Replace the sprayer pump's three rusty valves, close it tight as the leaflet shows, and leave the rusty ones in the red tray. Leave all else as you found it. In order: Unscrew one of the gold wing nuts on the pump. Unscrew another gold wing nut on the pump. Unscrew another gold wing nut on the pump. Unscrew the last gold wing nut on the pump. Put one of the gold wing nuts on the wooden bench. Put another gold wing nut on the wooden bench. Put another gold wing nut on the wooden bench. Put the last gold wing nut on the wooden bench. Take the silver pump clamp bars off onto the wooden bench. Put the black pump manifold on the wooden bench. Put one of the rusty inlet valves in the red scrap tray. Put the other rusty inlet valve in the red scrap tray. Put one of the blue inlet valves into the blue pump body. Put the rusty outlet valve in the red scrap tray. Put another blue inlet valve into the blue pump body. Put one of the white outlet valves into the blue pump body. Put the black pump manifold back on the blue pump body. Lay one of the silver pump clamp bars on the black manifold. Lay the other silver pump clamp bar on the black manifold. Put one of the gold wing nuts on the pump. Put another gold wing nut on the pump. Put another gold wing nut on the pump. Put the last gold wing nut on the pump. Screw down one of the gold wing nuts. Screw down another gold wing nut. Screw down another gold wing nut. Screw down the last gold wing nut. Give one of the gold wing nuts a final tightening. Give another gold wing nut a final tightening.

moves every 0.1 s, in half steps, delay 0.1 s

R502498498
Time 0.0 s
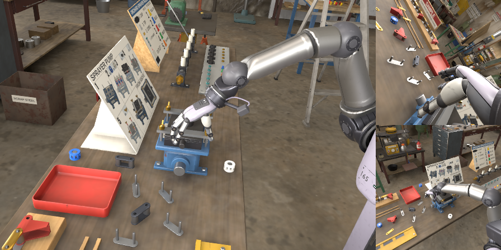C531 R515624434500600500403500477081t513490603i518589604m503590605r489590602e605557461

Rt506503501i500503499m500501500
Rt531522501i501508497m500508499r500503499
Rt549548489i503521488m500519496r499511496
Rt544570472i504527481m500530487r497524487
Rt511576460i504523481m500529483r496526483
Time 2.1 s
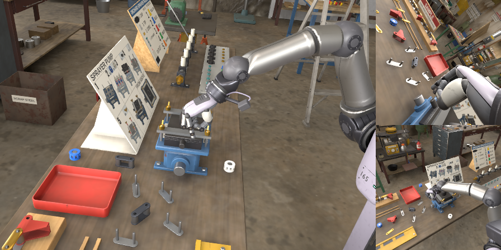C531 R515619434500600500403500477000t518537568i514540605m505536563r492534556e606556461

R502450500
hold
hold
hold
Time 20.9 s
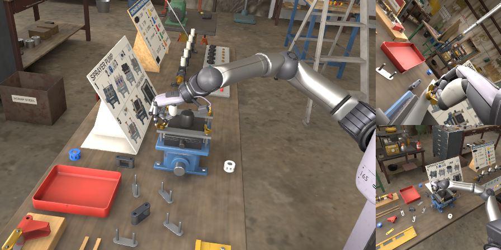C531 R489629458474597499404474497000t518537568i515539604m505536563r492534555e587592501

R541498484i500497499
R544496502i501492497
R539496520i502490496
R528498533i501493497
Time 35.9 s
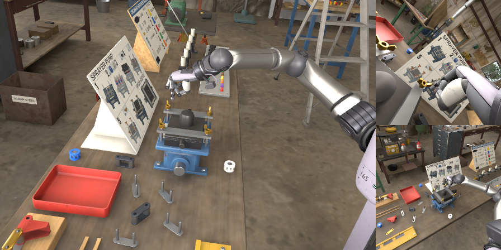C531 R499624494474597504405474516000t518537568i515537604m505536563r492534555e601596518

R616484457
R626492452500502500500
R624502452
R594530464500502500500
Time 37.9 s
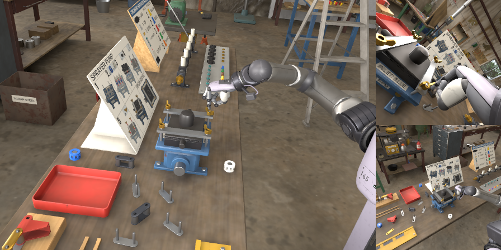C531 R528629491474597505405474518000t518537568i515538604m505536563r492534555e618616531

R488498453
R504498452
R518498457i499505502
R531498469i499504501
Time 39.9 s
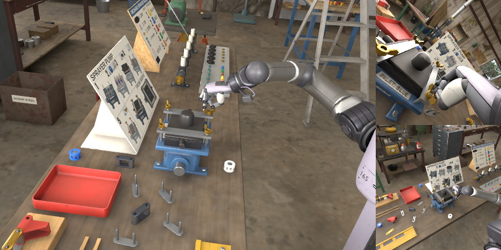C531 R525629486474597505405474518000t518537568i514541605m505536563r492534555e615610529

hold
hold
R509498484i500498499
R519498475
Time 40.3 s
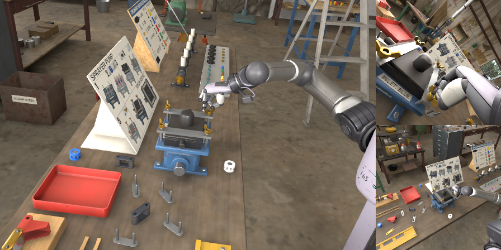C531 R525629486474597505405474518000t518537568i514542605m505536563r492534555e614609529

R529498473
R539498480i501495498
R540498496i501495499
R539498512i501494498
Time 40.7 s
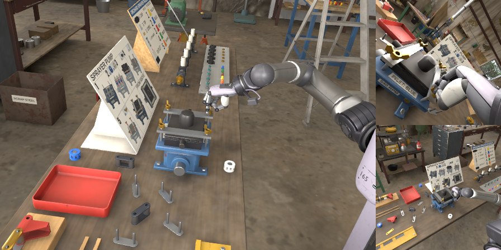C531 R529629482474596505405474518000t518537568i514543605m505536563r492534555e615609529

R533498528i501494498
R522498539
R506498544i500497499
R490498542i500498499
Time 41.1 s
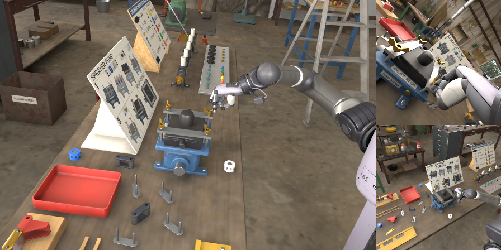C531 R534629486474596505405474517000t518537568i515538604m505536563r492534555e618616531

R474498533
R465500518i499501500
R460500502i499504501
R461500486i499505502
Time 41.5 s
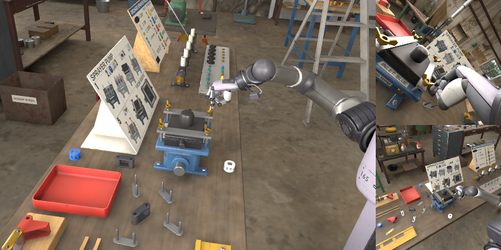C531 R531629491474597504405474518000t518537568i516534602m505536563r492534555e619618531

R467500468i498506502
R478500459
R492500454i499505502
R506500452i499505502
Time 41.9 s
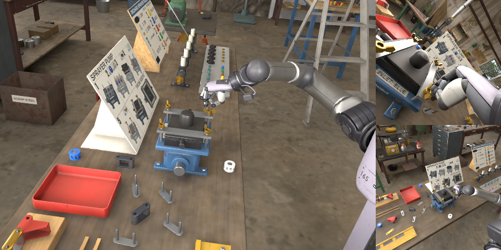C531 R526629488474597505405474518000t518537568i515537603m505536563r492534555e616611530

R522498457i500499500
R535498470
R543498488i501494498
R542498506i501493497
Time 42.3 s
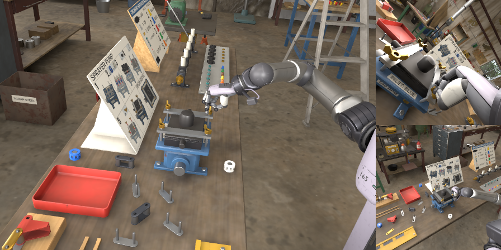C531 R529629482474596505405474518000t518537568i514543605m505536563r492534555e614609529

R535498524i501492497
R526498535i501492497
R512498543i501496498
R496498544i501495498
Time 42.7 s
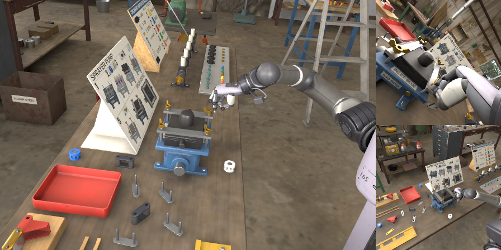C531 R534629486474596505405474517000t518537568i515536603m505536563r492534555e618615531

R480498537i501496498
R469498525
R462500508
R458500490
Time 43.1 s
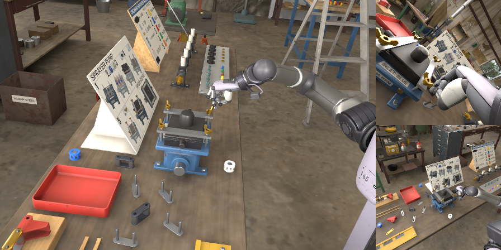C531 R531628491474597505405474518000t518537568i516529599m505536563r492534555e620618531

R463500472
R472500459
R486500453
R499498444
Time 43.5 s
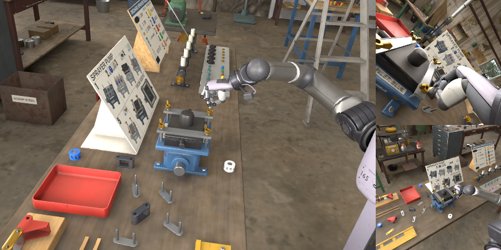C531 R527628490475597505405474518000t518537568i516526597m505536563r492534555e616612530

R511498436
R523498435i499506503
R533500439i498506503
R489498481502500500500i498505503 B500500500
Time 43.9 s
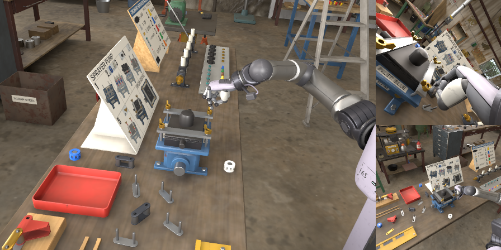C531 R530628489475597506405474519000t518537568i516532600m505536563r492534555e615609530

Ri498504502
R476500537i499504502
Ri499506503
Ri498509504
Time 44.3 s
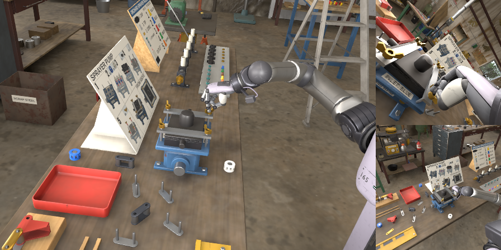C531 R527628485474596506405474517000t518537568i516532601m505536563r492534555e615610529

hold
Ri499506502
R502488504i499506502
R500476502
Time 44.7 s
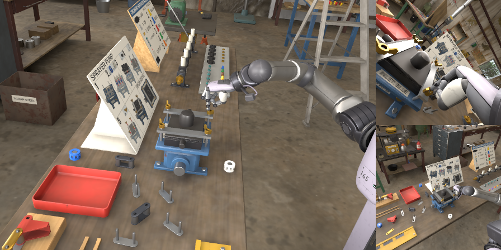C531 R527628488474596506405474518000t518537568i515537603m505536563r492534555e616610530

R500466502
R500462498i499505501
R502468496i500501500
R502476496i500499500
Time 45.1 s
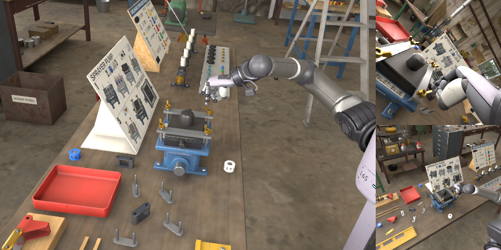C531 R527623488475596507405474519000t518537568i514542605m505536563r492534555e615608530

Ri500499500
R500492498
hold
hold
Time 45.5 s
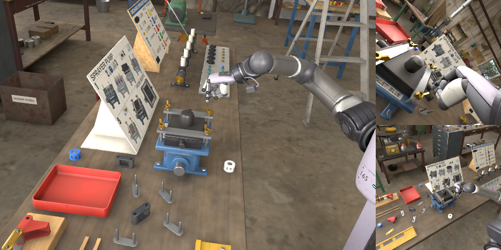C531 R527621488475596507405474518000t518537568i514540605m505536563r492534555e615607529

hold
hold
R505500476498498500500
R508504458498496500500e488492493
R508528456
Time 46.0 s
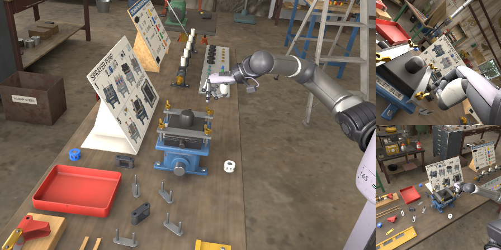C531 R527621487474596506405474518000t518537568i514540605m505536563r492534555e615607529

R507552470
R515550487
R526532495498500500500
R534512506
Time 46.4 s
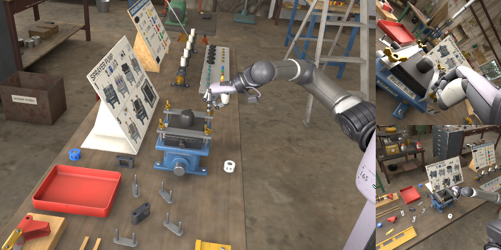C531 R529628482474597505405474517000t518537568i514540605m505536563r492534555e614608529

R535504516
R527500529
R516500541i500498499
R502500544
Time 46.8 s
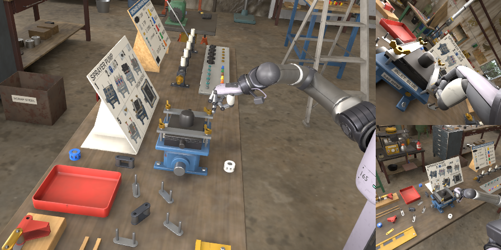C531 R533629485474597505405474517000t518537568i514542605m505536563r492534555e618614531

R488498541i500499500
R475498531i500501500
R465498516i500501500
R460498498i499503501
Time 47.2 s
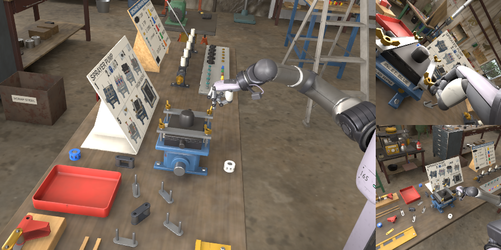C531 R532628491475597504405474517000t518537568i515536603m505536563r492534555e620617532

R461500482i499506502
R467500468i499507503
R478500459
R492500454i499506502
